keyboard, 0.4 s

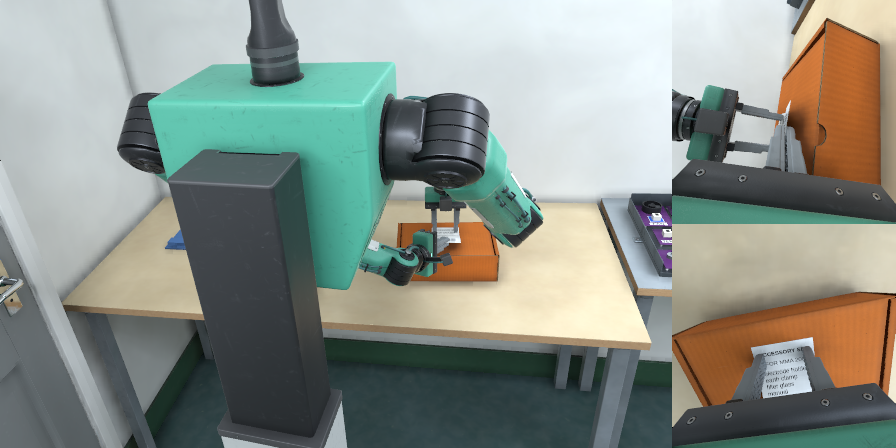R 235 828 1366, 0 100 0, 99 0 -14, 47. L 216 821 1280, 62 19 76, -4 98 -21, 1. Base. Camera 925, -5 50 87, 100 9 0

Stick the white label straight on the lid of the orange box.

L> a1 r3 s5 z11
